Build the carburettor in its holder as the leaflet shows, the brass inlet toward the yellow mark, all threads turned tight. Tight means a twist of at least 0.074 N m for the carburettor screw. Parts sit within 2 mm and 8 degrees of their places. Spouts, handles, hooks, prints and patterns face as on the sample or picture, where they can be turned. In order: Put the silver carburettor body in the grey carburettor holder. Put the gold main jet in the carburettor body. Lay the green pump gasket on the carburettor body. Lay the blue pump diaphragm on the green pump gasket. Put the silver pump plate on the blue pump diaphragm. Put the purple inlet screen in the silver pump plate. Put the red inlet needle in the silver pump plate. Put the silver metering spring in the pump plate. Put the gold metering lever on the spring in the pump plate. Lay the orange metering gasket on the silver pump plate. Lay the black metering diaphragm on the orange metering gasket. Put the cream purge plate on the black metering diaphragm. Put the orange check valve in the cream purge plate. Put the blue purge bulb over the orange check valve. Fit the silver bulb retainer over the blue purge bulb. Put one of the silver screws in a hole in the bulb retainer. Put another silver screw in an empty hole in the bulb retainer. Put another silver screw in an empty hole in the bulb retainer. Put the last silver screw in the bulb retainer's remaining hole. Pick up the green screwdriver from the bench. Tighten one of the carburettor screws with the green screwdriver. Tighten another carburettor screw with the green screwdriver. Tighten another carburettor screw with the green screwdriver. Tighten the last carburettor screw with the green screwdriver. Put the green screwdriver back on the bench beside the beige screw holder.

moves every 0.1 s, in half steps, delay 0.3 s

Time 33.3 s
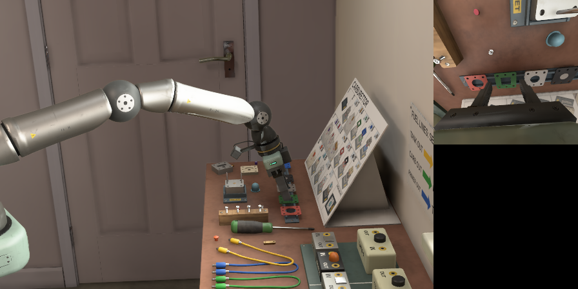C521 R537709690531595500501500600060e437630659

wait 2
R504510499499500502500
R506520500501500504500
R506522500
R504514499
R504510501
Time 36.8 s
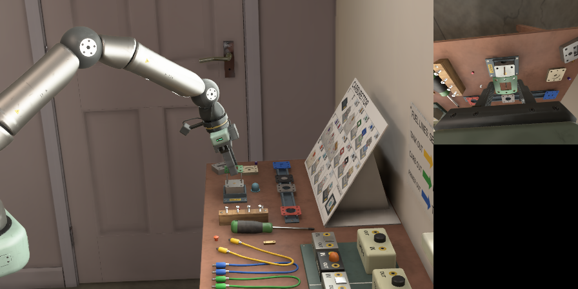C521 R503698708529596500501500600050e415599671

R500510500
R500520500
R500526500
R500528500
R500528500
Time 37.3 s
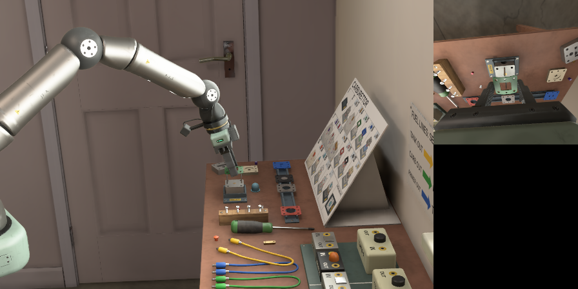C521 R503700708529596500501500600050e415599671

R500526500
R500516500
hold
hold
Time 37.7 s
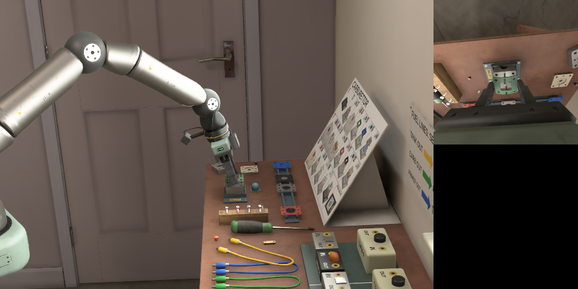C521 R503706708529596500501500600050e417602672

R500500500500500500508
hold
hold
hold
hold
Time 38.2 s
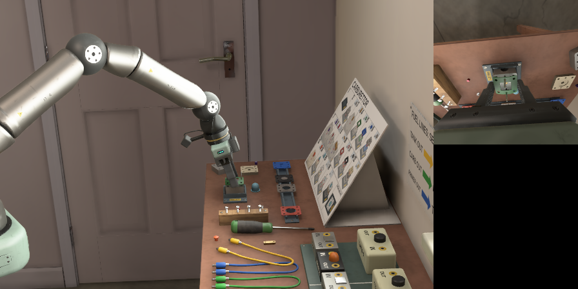C521 R503707708529596500501500600052e417604672

hold
hold
R500480500
R503460503501498498500
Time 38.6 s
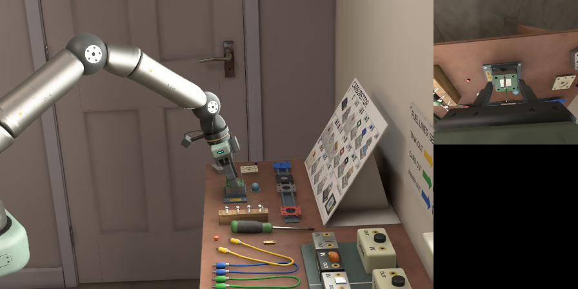C521 R503707708529596500501500600058e417604672

R517446519503490492500
R532444535505482485522
R543466547507478479500
R545494552508476477500
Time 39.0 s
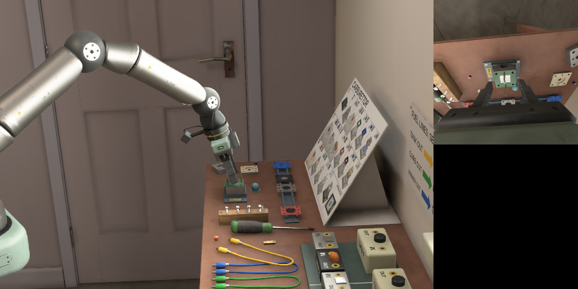C521 R503702708530595500500499600058e416601672

R547514553508474477500
R549518554510474478500
R546520555510474478500
R546520555511474476500
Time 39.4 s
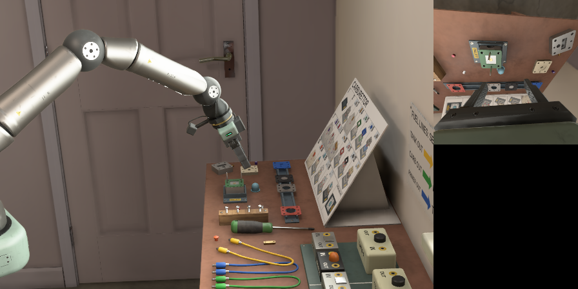C521 R512695718542590511484496599080e417602671

R544520554511474476500
R546520555508474477500
R546520557508474477500
R544520556511474476500
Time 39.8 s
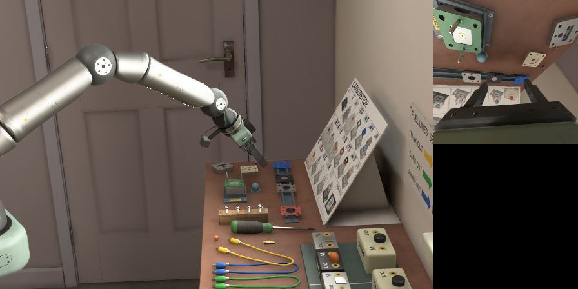C521 R522699730553581527463494593080e423611671

R542518555511474476500
R539516550510476478500
R531514539508482484500
R523510525507488487500
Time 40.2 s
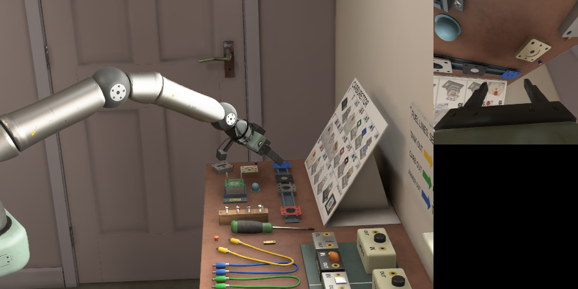C521 R532704742559569543445496583080e431626669

R512504513503492492500
hold
hold
hold
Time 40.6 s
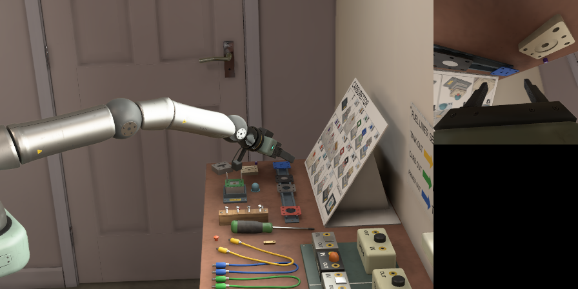C521 R539707751560558555433500574080e435645667

hold
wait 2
R500510500
R500520500
R500524500
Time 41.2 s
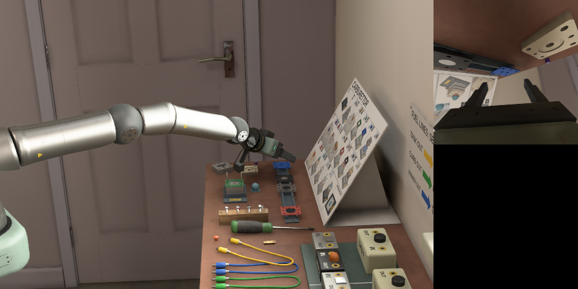C521 R540707751560557556432500573080e435647666

R498520499
R500514500
R500512500
R500508500
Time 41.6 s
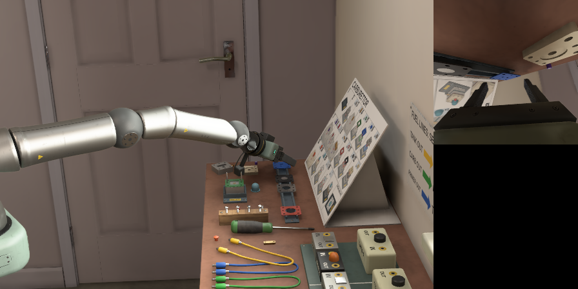C521 R540710751560557556432500573080e435650667

hold
hold
R500500500500500500487
hold
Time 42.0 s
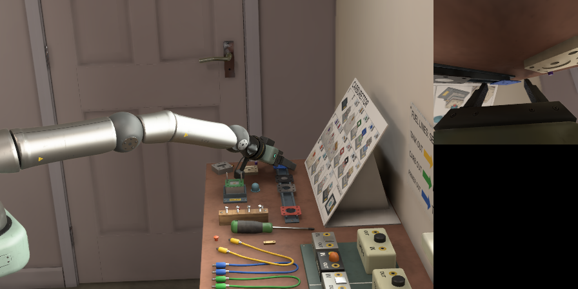C521 R540713751560557556432500573080e435652667

hold
hold
hold
hold
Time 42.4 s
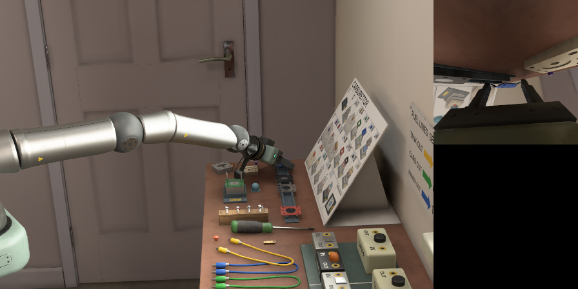C521 R540713751560557556432500573067e435652667

R500500500500500500503
hold
hold
hold
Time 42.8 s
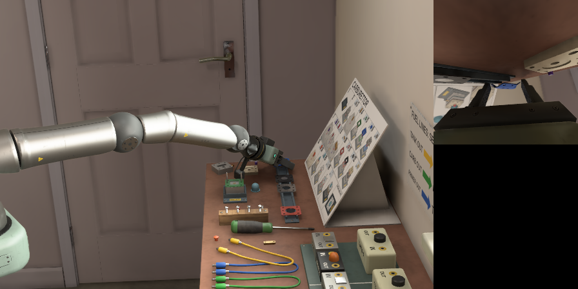C521 R540713751560557556432500573067e435652667

hold
hold
R500482500
R499462497
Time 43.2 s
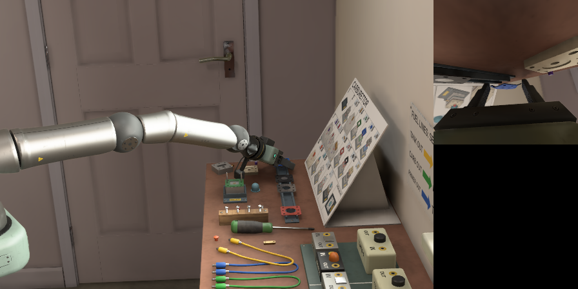C521 R540713751560557556432500573070e435652667

R493444491
R483438481499500502500
R473444469
R463460455497500501500
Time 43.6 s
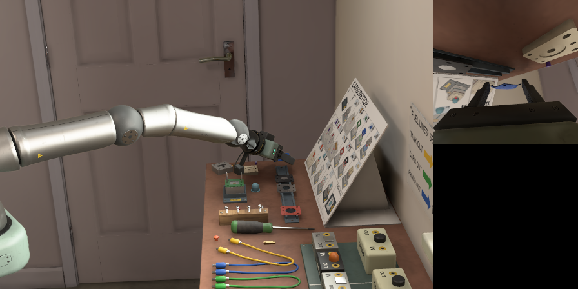C521 R539707751560557556432500573070e436648666

R456478446497500503500
R450490444
R450498444499500504500
R451500442497500503500
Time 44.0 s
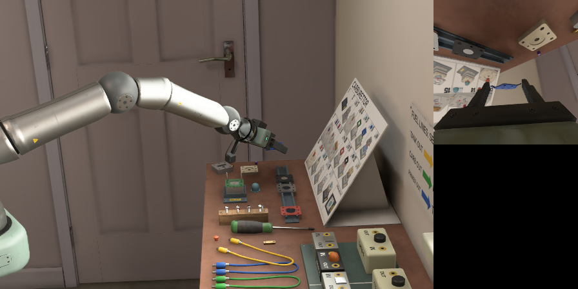C521 R533696743560558555432500574070e435625660

R451502442497500503500
R450502444497500503500
R450502444
R450500444497500503500
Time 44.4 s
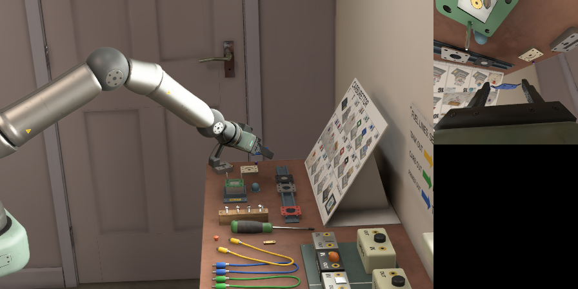C521 R522695730559560554433500574070e432608651

R451500442
R454502445
R467512461499500502500
R482522479
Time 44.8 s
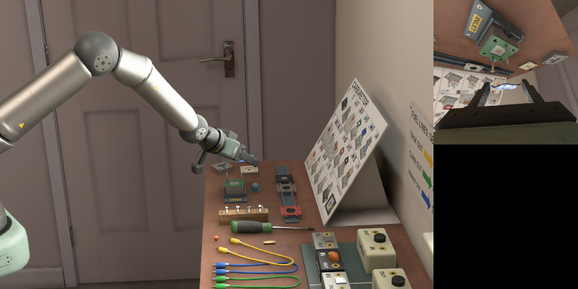C521 R512695718558562553433500574070e428597643

R492518493
hold
hold
hold
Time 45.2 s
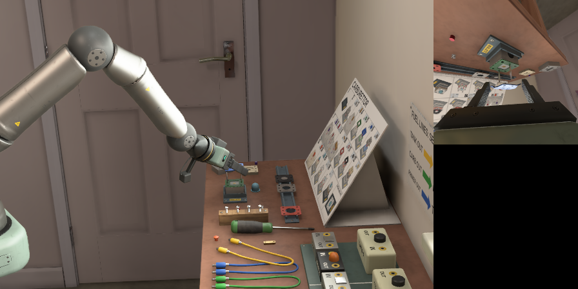C521 R504698709558563552433500574070e427593638

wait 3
R501506498
R499512497
R499512497
R500512500
R500512500
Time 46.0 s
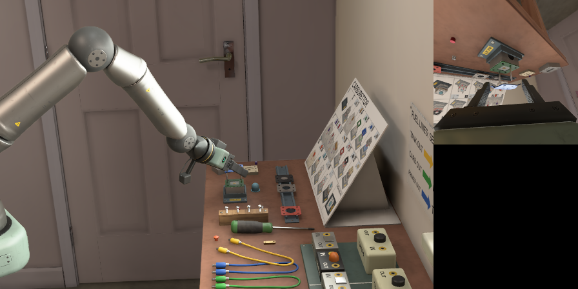C521 R504699709557563552433500574070e427593638

R500510500
R500506500
hold
hold
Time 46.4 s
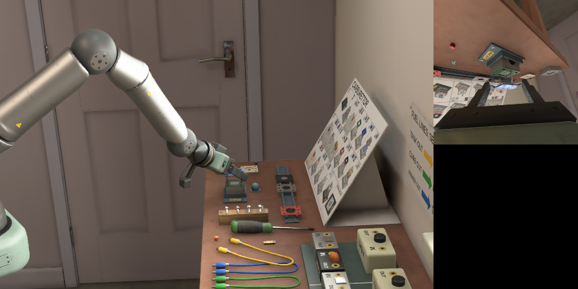C521 R504702709557563552433500574070e428595638

hold
R500506500
R500512500
R500512500
R500510500
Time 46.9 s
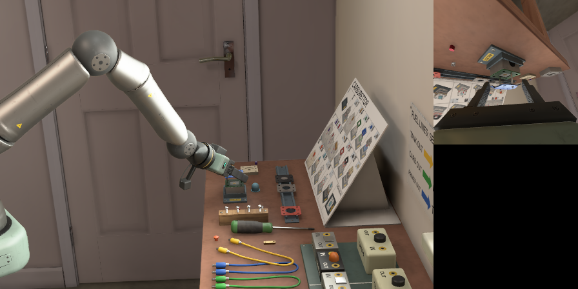C521 R504703709558563552433500574070e429595639

hold
hold
hold
R500500500500500500510
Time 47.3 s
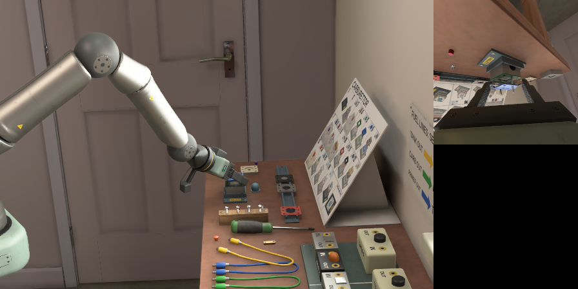C521 R504705709558563552433500574070e430597639

hold
hold
hold
hold
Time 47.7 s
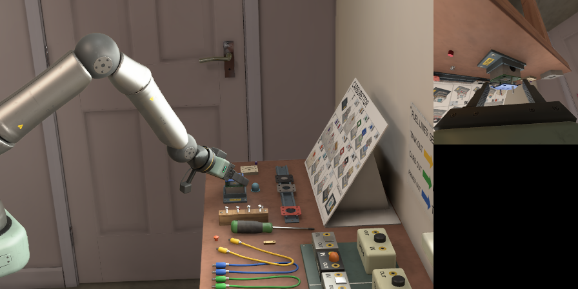C521 R504705709558563552433500574080e430597639

hold
R499480502
R498460506497502503500
R496448524492504510500
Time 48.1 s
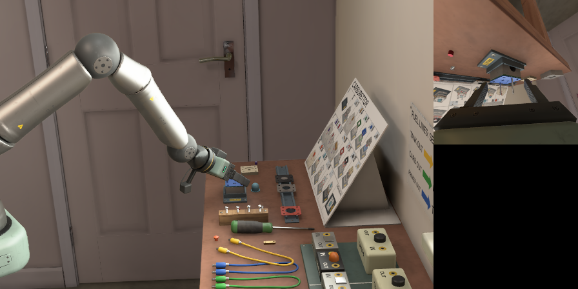C521 R504705709558563552433500574080e430597639

R491448548488508517480
R487476566485512524500
R484508575482514527500
R485528577482514527500
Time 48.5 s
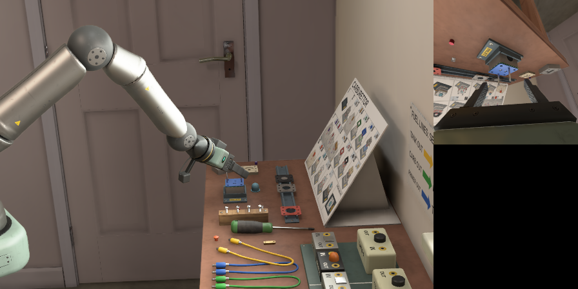C521 R503699710557565550434500575080e425592642

R482530579482514527500
R482532574480514527500
R483532577480512527500
R483530572482512527500
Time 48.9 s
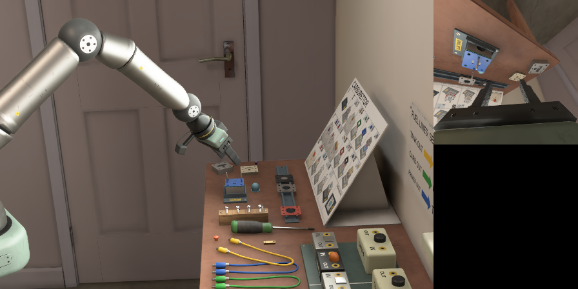C521 R501697725547580537441498580060e416594664

R485528567484512526500
R487522555486510521500
R490516539491508514500
R494506521495504507500
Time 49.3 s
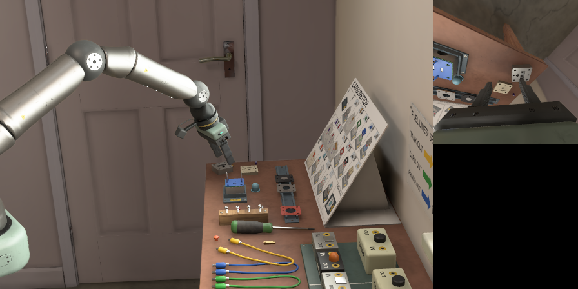C521 R496704744529594518451498587060e415612681

R499500508
hold
hold
hold
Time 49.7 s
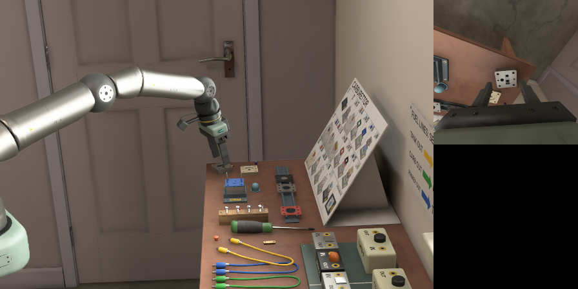C521 R494708753519598509456500590060e418633687

R500500500
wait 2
R500514500
R500526500
R500526500
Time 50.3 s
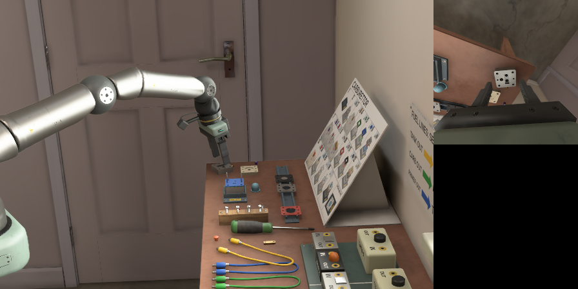C521 R494708753519598509456500590060e418633687

R500518500
R500510500
hold
hold
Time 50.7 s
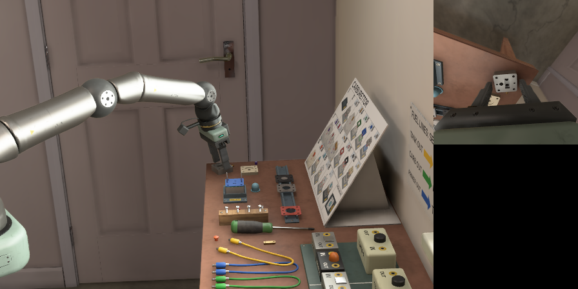C521 R494713753519598509456500590060e418636687

R500500500500500500487
hold
hold
hold
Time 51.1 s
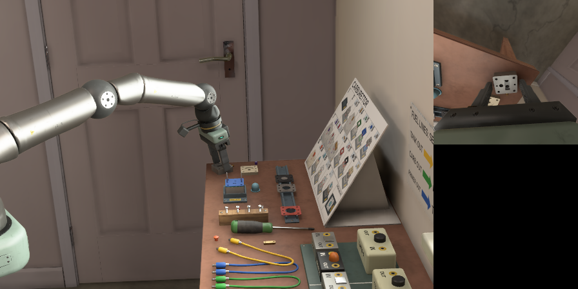C521 R494713753519598509456500590054e418636687

R501482496500504500495
R503464492500510500500
R504460484500520500500
R504468476500530500500
R506476472500534500500
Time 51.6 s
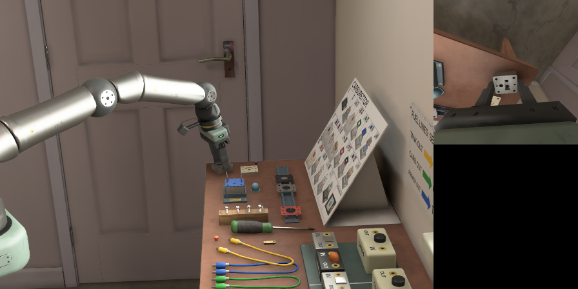C521 R494711752519598509458500591050e418635687

R506484472500536500500
R508488471500536500500
R506490470499536502500
R506488470500536500500
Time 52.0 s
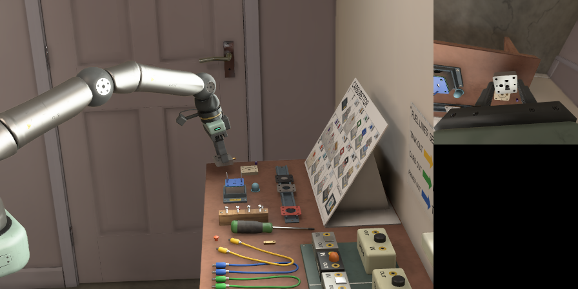C521 R495705747521598505480500598050e417628687

R506490472500534500500
R506490472500534500500
R506492472498536499500
R506490472498536499500
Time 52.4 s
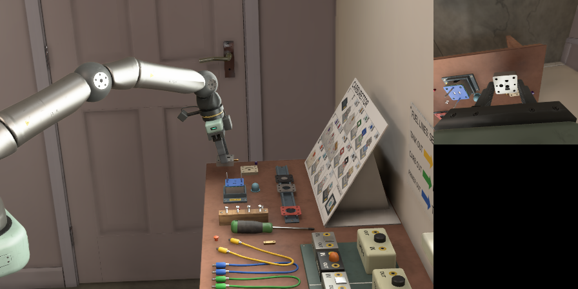C521 R497702741521598499508499600050e416625686

R506490472500536500500
R506490472500536500500
R506490472500536500500
R504490472500534500500
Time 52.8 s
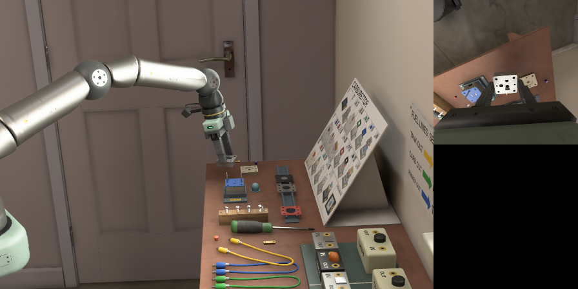C521 R498701735520598493532500595050e416623686

R504490472500534500500
R506490472500536500500
R506490472500536500500
R504490472500536500500
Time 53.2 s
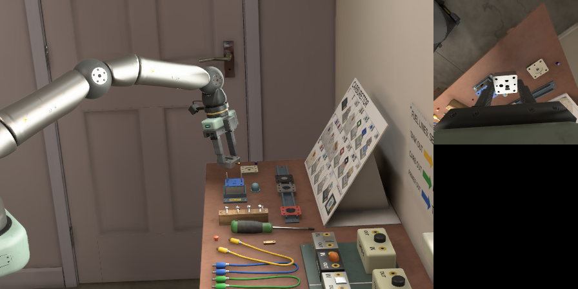C521 R499698728517598488559500581050e416622685

R506488472500536500500
R506490472499536502500
R503492474500534500500
R503490474500534500500
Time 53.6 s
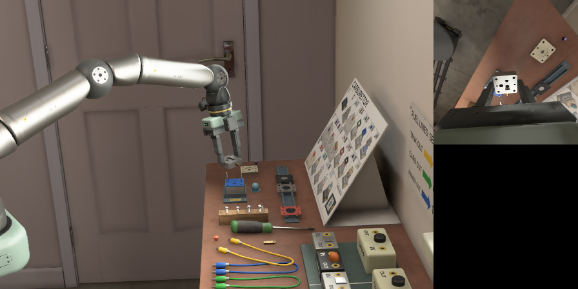C521 R500696722513598484580500561050e417622684

R503488474500536500500
R506490472500536500500
R505490474500536500500
R505492474500534500500
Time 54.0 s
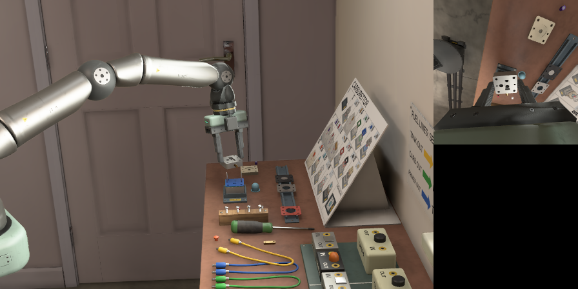C521 R501694716508598481593500537050e419622682

R504496476500532500500
R502504482500526500500
R502514488500516500500
R500512494
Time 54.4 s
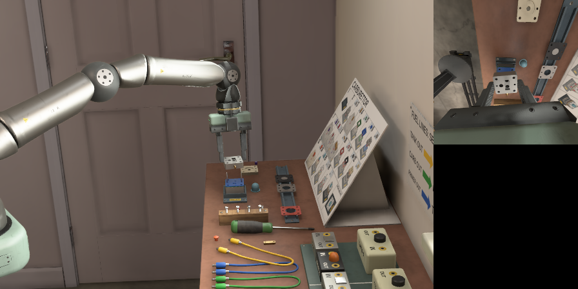C521 R502692710502598480599500510050e422623679

hold
R500500500500500500500
hold
R500500500
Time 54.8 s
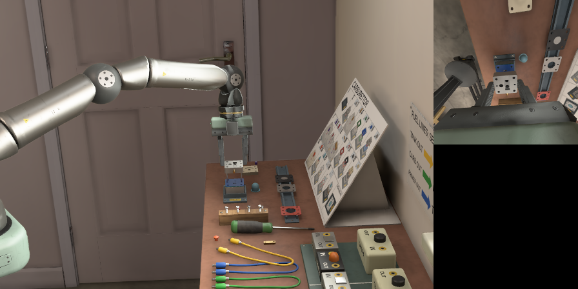C521 R502694708500598480600500500050e423624678

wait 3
R500506500
R500514500
R500516500
R500512500
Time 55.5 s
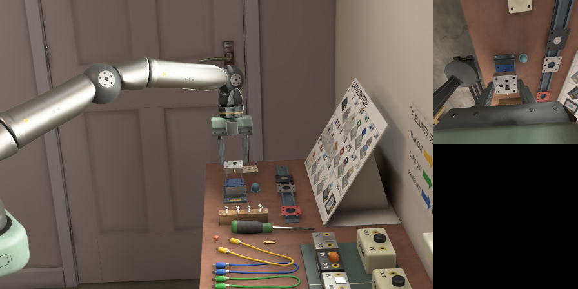C521 R502694708500598480600500500050e423624678

hold
hold
hold
R500514500
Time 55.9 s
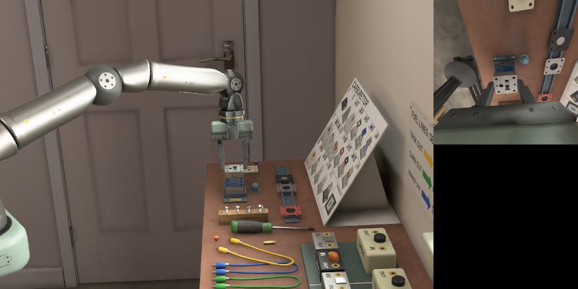C521 R502697708500598480600500500050e423625679

R500528500
R500530500
R500522500
R500512500
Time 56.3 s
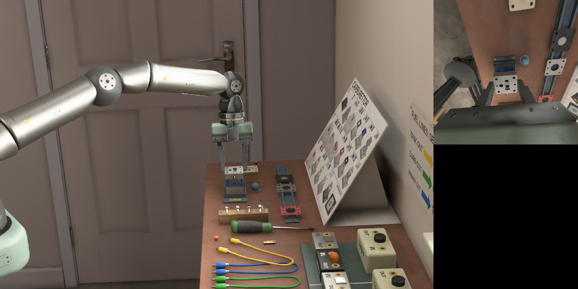C521 R502700708500598480600500500050e423626679

hold
hold
hold
R500500500500500500510
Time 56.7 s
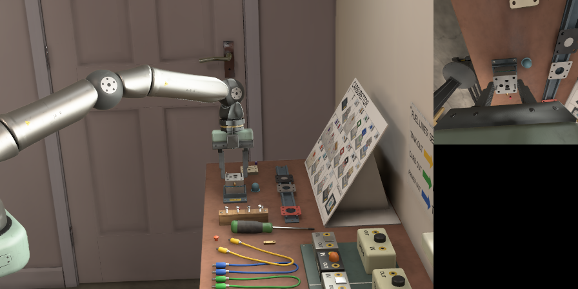C521 R502704708500598480600500499050e424628679

R500500500500500500506
hold
hold
hold
hold
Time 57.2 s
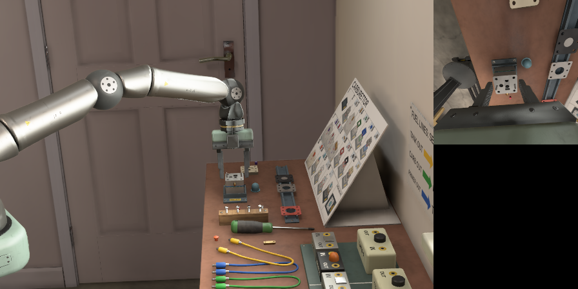C521 R502704708500598480600500500056e424628679

hold
R501484503498498499500
R502468507499492497500
R507468517498480495500
R512480526494468492461
R515496535493458489500
R516504540494452487500
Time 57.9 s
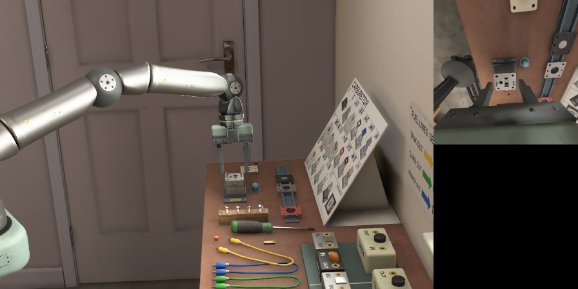C521 R503699709502598479600498504056e423626679

R517508542492450487500
R519508543492450487500
R519508543495450485500
R519508543495450485500
